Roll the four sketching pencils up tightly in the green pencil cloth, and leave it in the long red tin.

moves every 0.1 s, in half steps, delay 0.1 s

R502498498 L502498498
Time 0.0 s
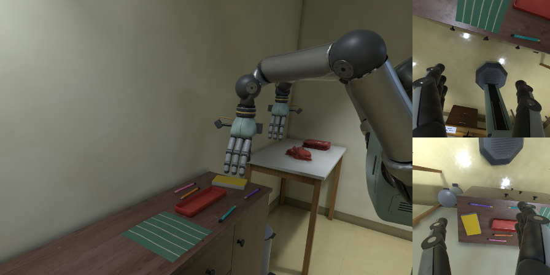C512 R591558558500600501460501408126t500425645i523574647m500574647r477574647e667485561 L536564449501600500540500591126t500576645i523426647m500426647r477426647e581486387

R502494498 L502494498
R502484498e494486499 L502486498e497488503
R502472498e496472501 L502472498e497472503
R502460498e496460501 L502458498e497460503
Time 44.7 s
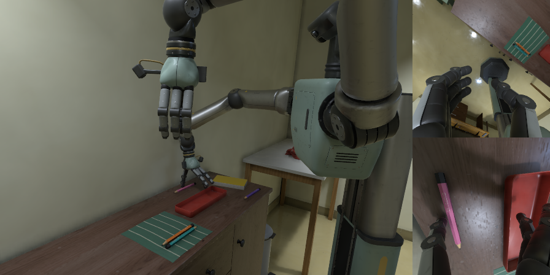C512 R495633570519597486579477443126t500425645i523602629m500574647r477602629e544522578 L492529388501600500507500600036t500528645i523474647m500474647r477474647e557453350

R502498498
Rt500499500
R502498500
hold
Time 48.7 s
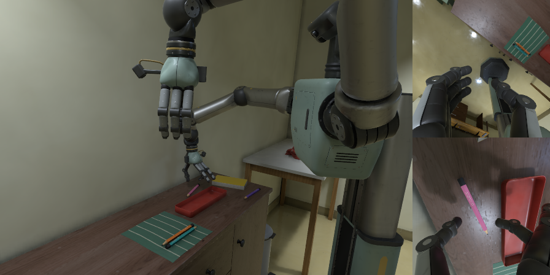C512 R496626572513599491579484441054t500457642i523602629m500529631r477602629e550519583 L492529388501600500507500600036t500528645i523474647m500474647r477474647e557453350

R500512500t500509487m500494499
R502514498t500509491m500495500
R502514498t500509495m500496500
R502512498t500507499
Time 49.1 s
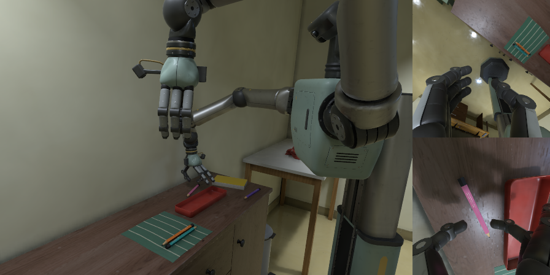C512 R495629572513599491580484442036t500468629i523602629m500522631r477602629e550520583 L492529388501600500507500600036t500528645i523474647m500474647r477474647e557453350

R502514498t500506500m500499500
R502514498t500507501
R502512498t500504500i500499501m500497499r500499501
R502506498t500507497i500495504m500489495r500496504
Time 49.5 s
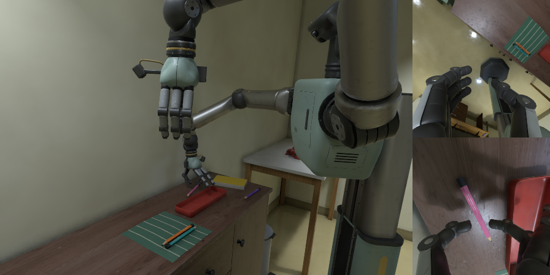C512 R495632572513599491579484441027t500475629i523602629m500520630r477602629e549522582 L492529388501600500507500600036t500528645i523474647m500474647r477474647e557453350

Rt500501500i500501500m500501500r500501500e493496494
Rt500501501m500504502r500501499
Rt500500501
R500498498500498500500r500502498
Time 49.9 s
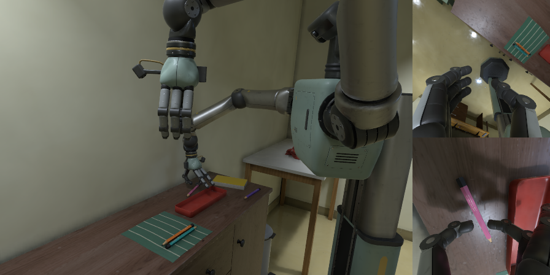C512 R495633572513599491580484442023t500478629i523602629m500519630r477601631e548521582 L492529388501600500507500600036t500528645i523474647m500474647r477474647e557453350

R499498494500490498500
R498498489499480496500
R497498487497474495500
R497500487497474495500
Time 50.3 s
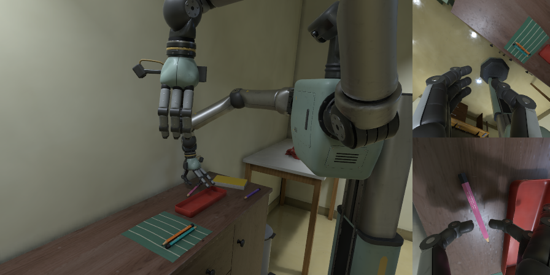C512 R495633571516598491585482450024t500478629i523603629m500520631r477601631e546521580 L492529388501600500507500600036t500528645i523474647m500474647r477474647e557453350

R497500487497476495500
R498502489499478496500
R500510492498484498500e484514482
R501516494498490500500e488522489
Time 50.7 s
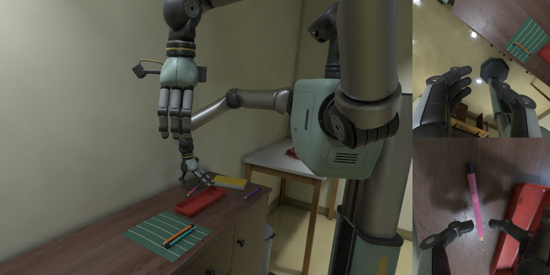C512 R494634569520598493592478466024t500478629i523603629m500520631r477601631e541521576 L492529388501600500507500600036t500528645i523474647m500474647r477474647e557453350

R503512497e491518494
hold
hold
hold
R502498498
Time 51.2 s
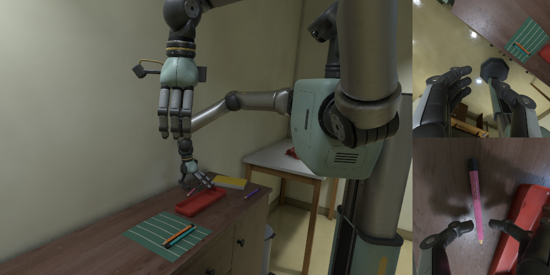C512 R494636568521598493592478469024t500478629i523603629m500520631r477601631e540524575 L492529388501600500507500600036t500528645i523474647m500474647r477474647e557453349

R502504498
R502508498500500498500
R502510498
R502510498
R502508500
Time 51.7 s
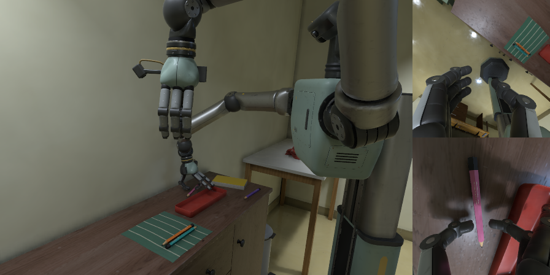C512 R494638568522597493592477469024t500478629i523603629m500520631r477601631e539526574 L492529388501600500507500600036t500528645i523474647m500474647r477474647e557453350

R502508498
R502508498
R502510498
R502498498
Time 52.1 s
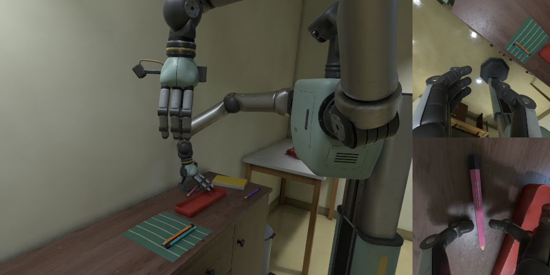C512 R494640568521597493592477469023t500479628i523603629m500520631r477601631e539527573 L492529388501600500507500600036t500528645i523474647m500474647r477474647e557453350

Rt500498501
hold
hold
hold
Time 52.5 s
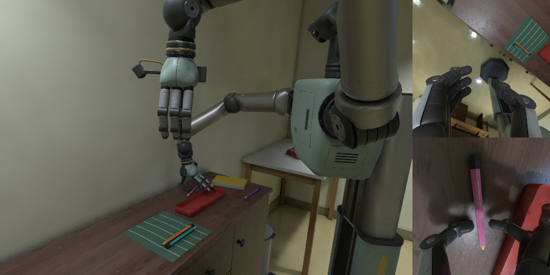C512 R494640568521597493592477469023t500479628i523603629m500520631r477601631e539527573 L492529388501600500507500600036t500528645i523474647m500474647r477474647e557453350

hold
hold
R502500500t500502501m500498500r500502498
Rt500505501m500495500
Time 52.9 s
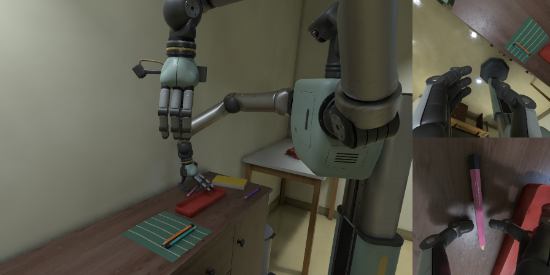C512 R494640568521597493592477469023t500479629i523603629m500520631r477601631e539527573 L492529388501600500507500600036t500528645i523474647m500474647r477474647e557453350

Rt500505500
R504500499m500495500r500502498
Rt500504500m500495500
Rt500503500m500495500
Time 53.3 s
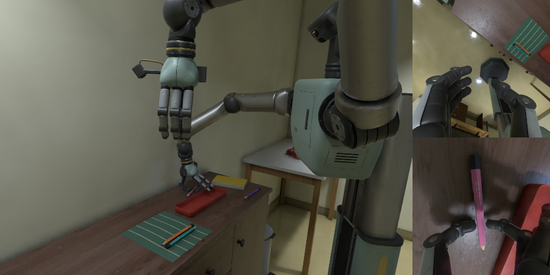C512 R494640568521597493592478469013t500483629i523603629m500514631r477600631e539527573 L492529388501600500507500600036t500528645i523474647m500474647r477474647e557453350

Rt500503500m500495500
Rt500504500m500495500
Rt500500499m500498499
Rt500501498i500498502m500495497r500501499
Rt500503497i500494505m500493495r500498502
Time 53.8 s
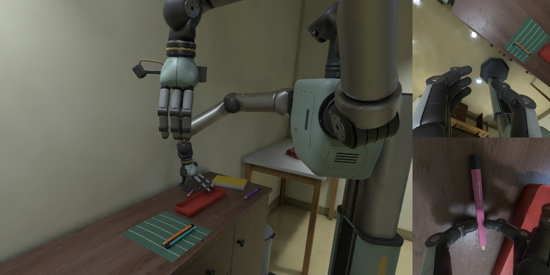C512 R494640568522597493592477469008t500485629i523603629m500511632r477600632e539527573 L492529388501600500507500600036t500528645i523474647m500474647r477474647e557453350

Rr500495504
Rt500505498i500494505m500492495r500493505
Ri500494505r500493505
Rt500504499i500493505r500493505
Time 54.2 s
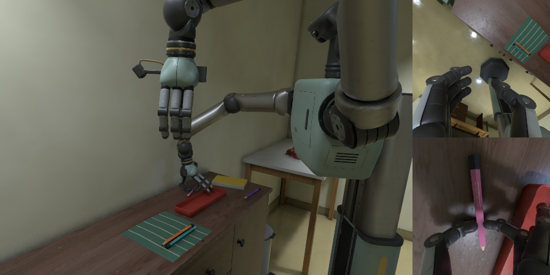C512 R494640568522597493592477469007t500485628i523596634m500510631r477593637e539527573 L492529388501600500507500600036t500528645i523474647m500474647r477474647e557453350

R502496498i500493505r500493504
R502482498i500493504
R502464498i500493504r500496502
R501438496r500495503
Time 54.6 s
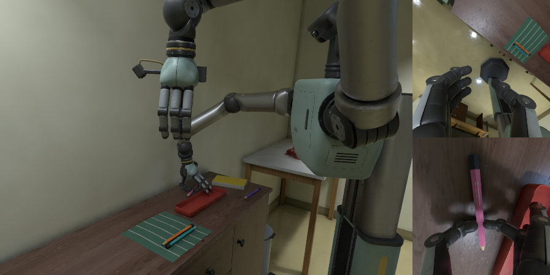C512 R494638568522597493592477469007t500485629i523587641m500510631r477585641e540525574 L492529388501600500507500600036t500528645i523474647m500474647r477474647e557453350

R499420485i500494503r500494503
R493432451500502500500
R490462418500506498500
R484484390498508498500i500496502r500498501
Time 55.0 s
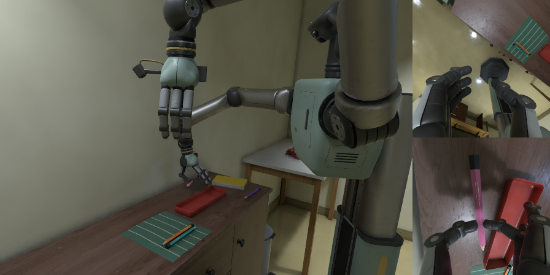C512 R493624561521597493592478468007t500485629i523581644m500510631r477580644e540518575 L492528388501600500507500600036t500528645i523474647m500474647r477474647e557453350

R482494373499510496500
R481498368499510496500e450510441
R483498367497510497500e448508441
R483500369497512497500e454506432
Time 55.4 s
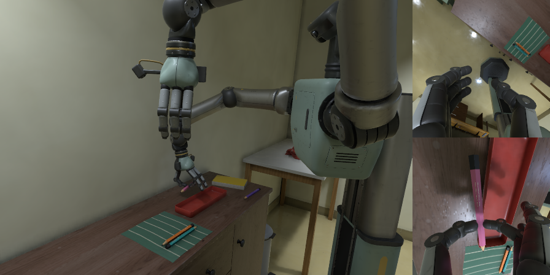C512 R488623534523597490589475461007t500485629i523578645m500510631r477578645e531520564 L491529388501600500507500600036t500528645i523474647m500474647r477474647e557453350

R483500371498512498500e452502423
R483498371498510498500e455504418
R483498371498510498500
R481498366497510497500
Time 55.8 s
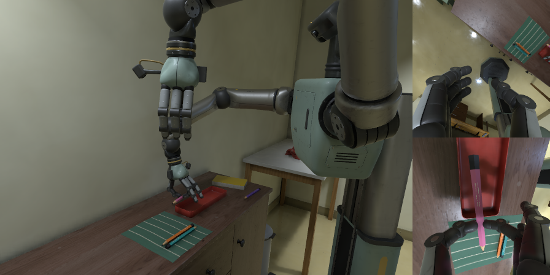C512 R484623505524596487584472454007t500485629i523578645m500510631r477578645e521521547 L492529388501600500507500600036t500528645i523474647m500474647r477474647e557453349

R484500371496510499500
R484500375498510500500
R486506384498510498500
R491524416
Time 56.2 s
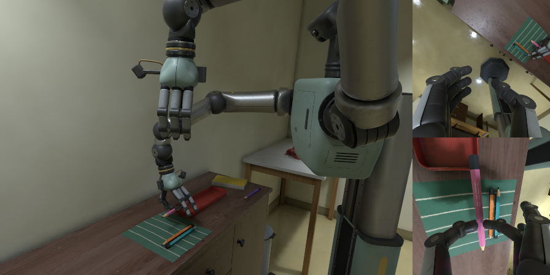C512 R479624477525595484580470448007t500485629i523578645m500510631r477578645e515526527 L492529388501600500507500600036t500528645i523474647m500474647r477474647e557453349

R497542452498504500500
R498552481
R500552498
R503542503500500502500
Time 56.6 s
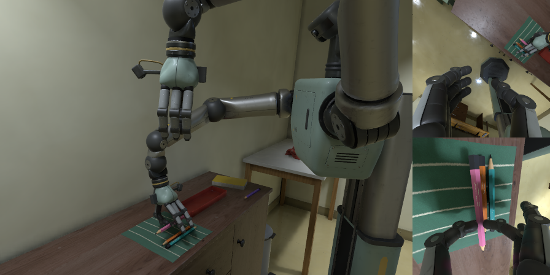C512 R478633468526595483578469446007t500485629i523578645m500510631r477578645e515533517 L492529388501600500507500600036t500528645i523474647m500474647r477474647e557453349

R503528503
R502512500
Rt500503499m500494496
Rt500501500m500498499
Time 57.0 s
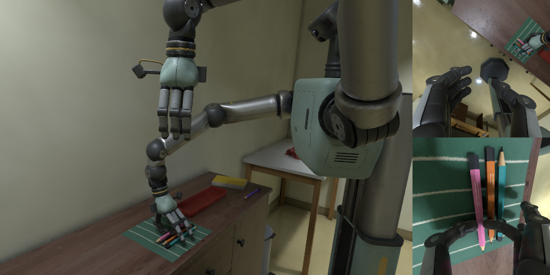C512 R478638468526595483579469446007t500485629i523578645m500510631r477578645e515536516 L492529388501600500507500600036t500528645i523474647m500474647r477474647e557453349

Rt500499500m500501500
hold
R503498503t500499500m500501500
Rt500498500i500502499m500502500r500502499
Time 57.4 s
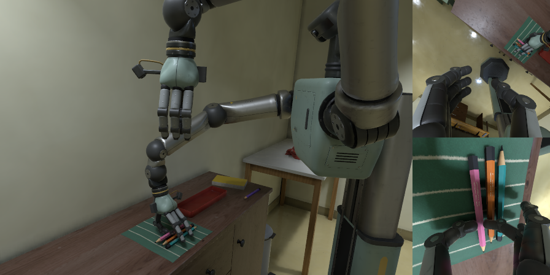C512 R478638468525595483579469446008t500485629i523578645m500511631r477578645e515536516 L492529388501600500507500600036t500528645i523474647m500474647r477474647e557453349

Rt500495500i500513493m500506500r500513493
Rt500497500i500515491r500514492
Ri500514492r500514492
Ri500513491r500512491
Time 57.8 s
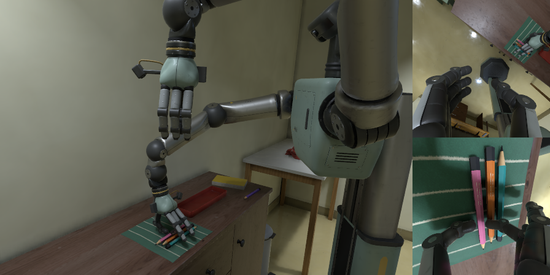C512 R478638468525595483579469446017t500481629i523590639m500516631r477590639e515536516 L492529388501600500507500600036t500528645i523474647m500474647r477474647e557453349

Ri500510492r500510492
Rr500507494
hold
Ri500502498r500502498
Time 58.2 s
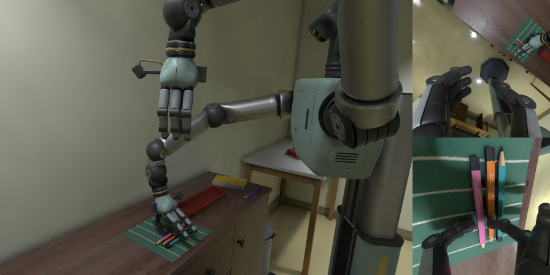C512 R478638468525595483579469446018t500481629i523601631m500517631r477600631e515536516 L492529388501600500507500600036t500528645i523474647m500474647r477474647e557453349

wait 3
R503498503
R503498505
hold
R503498503
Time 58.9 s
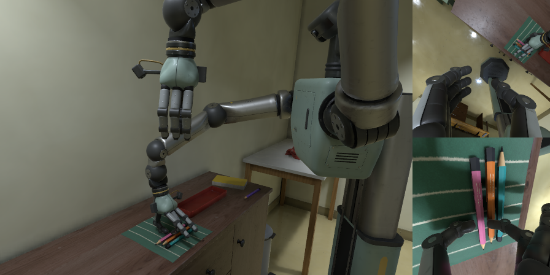C512 R478638468525595483579469446018t500481629i523602629m500517631r477602629e515535516 L492529388501600500507500600036t500528645i523474647m500474647r477474647e557453349

hold
hold
R503458503
R503416505
R507404514500498502500e493436539
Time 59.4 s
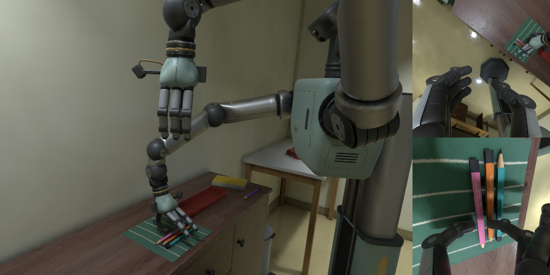C512 R478635468525595483579469446018t500481629i523602629m500517631r477602629e515534518 L492529388501600500507500600036t500528645i523474647m500474647r477474647e557453349

R518416529501494504500e500432551
R536440559503486507500e510436572
R551458590504478511500
R563470611505474513500
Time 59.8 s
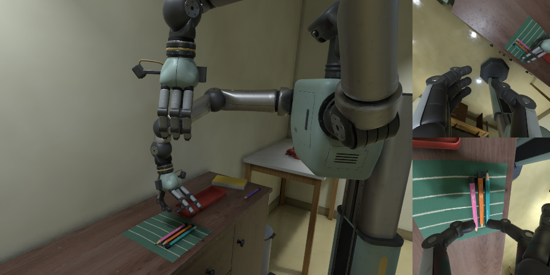C512 R482618474522596485582473450018t500481629i523602629m500517631r477602629e516519531 L492529388501600500507500600036t500528645i523474647m500474647r477474647e557453349

R568474616505472513500
R570474617505472513500
R568474616505472513500e566466604
R568476616505472513500e576470598
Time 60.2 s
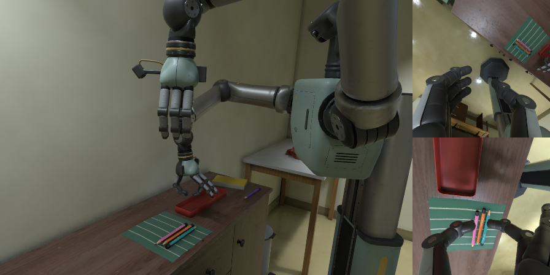C512 R497611502513599493594486470018t500481629i523603629m500517631r477602629e530509563 L492529388501600500507500600036t500528645i523474647m500474647r477474647e557453349

R568476616507472514500e587476596
R568476614507474514500e598488592
R562478607505476513500e606494584
R539488564503484507500
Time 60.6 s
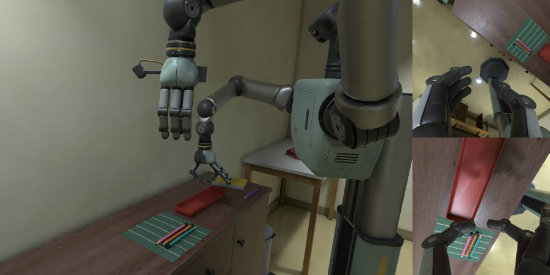C512 R510607524503600498599496487018t500481629i523603629m500517631r477602629e546506579 L492529388501600500507500600036t500528645i523474647m500474647r477474647e557453349

R514496520
hold
R499498496502500500500
hold
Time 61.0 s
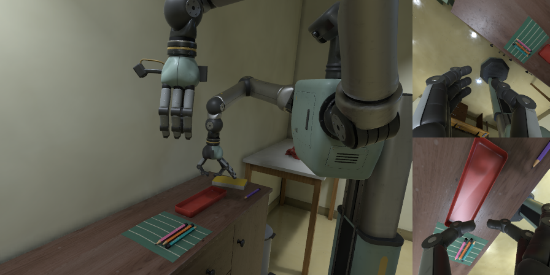C512 R515606532500600499600500494018t500481629i523603629m500517631r477602629e556506585 L492529388501600500507500600036t500528645i523474647m500474647r477474647e557453350

hold
B500501499
B501506493
B504515480
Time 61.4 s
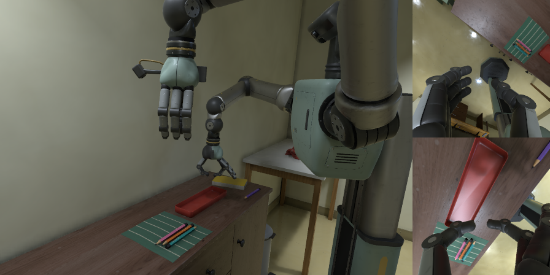C512 R515606533500600500600500494018t500481629i523603629m500517631r477602629e556506585 L492528389501600500507500600036t500528645i523474647m500474647r477474647e556453349

B508526465
B512536453
B514544443
B517550433
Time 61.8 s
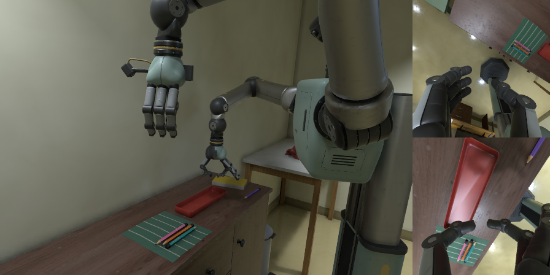C512 R520606532500600500598500482018t500481629i523603629m500517631r477602629e569506577 L480528391501600500519500598036t500528645i523474647m500474647r477474647e536454344

B518553429
B518554428
B518554427
B518551430
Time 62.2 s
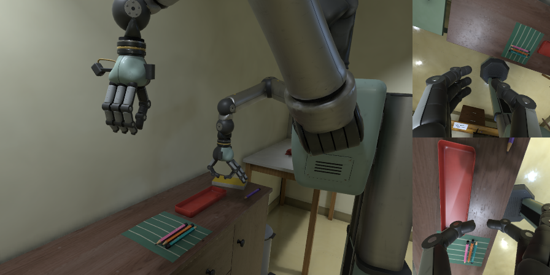C512 R529606527500600500592500462018t500481629i523603629m500517631r477602629e587506562 L460529399501600500539500592036t500528645i523474647m500474647r477474647e505453341

B516546438
B513539448
B509530460
B506521473
